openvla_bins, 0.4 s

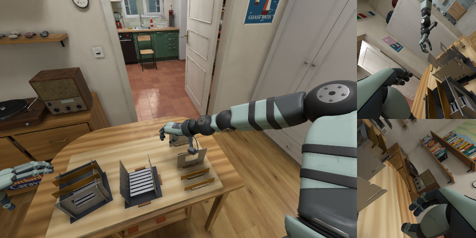R -49 87 605, -31 60 74, -87 -49 3, 22, tips 12 21 105, 20 57 105, 5 56 105, -8 34 55. L -413 197 406, 29 51 81, -64 73 -24, 81, tips 13 22 96, 18 -101 97, 3 -102 98, -10 -102 95. Base. Camera 643, 0 -77 -63

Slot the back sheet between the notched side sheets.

144 113 148 97 148 170 71 128 128 128 128 128 128 128 128 128 128 128 128 128 128 128 128 128 128 255 128 128 128 128 128 128 128 128 128 128 128 128 128 128 128
